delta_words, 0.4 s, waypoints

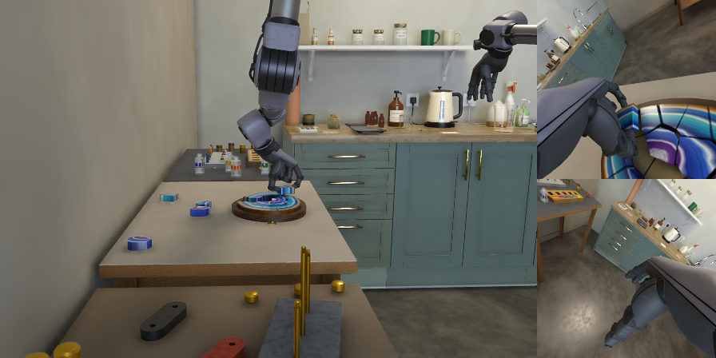R 635 73 1566, 0 100 0, -4 0 100, 96, tips 15 -12 123, 26 105 124, 5 106 125, -16 106 122, -40 102 103. L 46 339 1467, 0 100 0, -76 0 -65, 22, tips 15 -21 108, 23 -71 109, 5 -45 63, -12 -42 56, -28 -40 51. Base. Camera 375, 0 20 98, 100 0 0

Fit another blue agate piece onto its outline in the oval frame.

R right 0 L down 4 tipaway 0 close 15t501492498i499509497m500500500r500500500l500500500 B500500500
